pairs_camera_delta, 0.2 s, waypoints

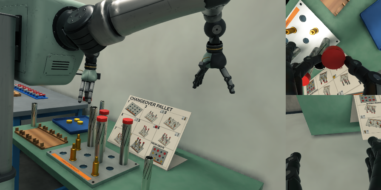R 287 -36 950, 11 90 43, -75 -21 63, 126, tips 0 -75 145, 23 74 147, 0 74 147, -23 74 147. L -284 12 1211, -13 97 19, -2 -20 98, 39, tips 0 29 144, 23 -78 145, 0 -28 146, -23 -77 145. Base. Camera 524, 12 -98 -18

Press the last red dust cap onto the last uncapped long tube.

R: position x=+0 y=+0 z=+1 index index_x=+0 index_y=+0 index_z=+0 middle middle_x=+0 middle_y=+0 middle_z=+0 | L: position x=+45 y=-17 z=-34 rotation rx=-0.6 ry=+2.1 rz=+0.2 grip=-14 thumb thumb_x=+0 thumb_y=-30 thumb_z=-12 index index_x=+0 index_y=+0 index_z=+0 middle middle_x=+0 middle_y=+43 middle_z=-22 ring ring_x=+0 ring_y=+0 ring_z=+0 | base forward=+0 left=+0 turn_left=+0.0
